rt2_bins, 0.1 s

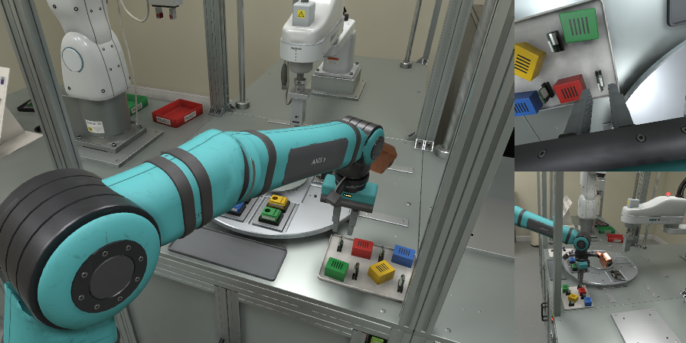R 617 -501 70, 0 0 -100, 36 93 1, 23. Base. Camera -47 -308 647, 84 0 -54, 0 -100 0

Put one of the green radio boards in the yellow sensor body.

0 128 128 122 128 128 128 202 128 128 128
